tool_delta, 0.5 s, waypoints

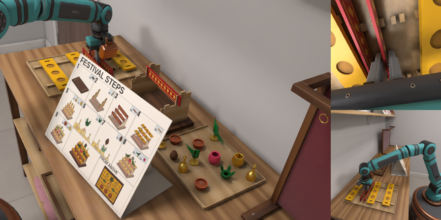R -217 758 1371, 0 100 0, 83 0 55, 12. Base. Camera 1543, 6 59 81, 100 -10 0

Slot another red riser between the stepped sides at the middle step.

R500500472500500500488 B500500500
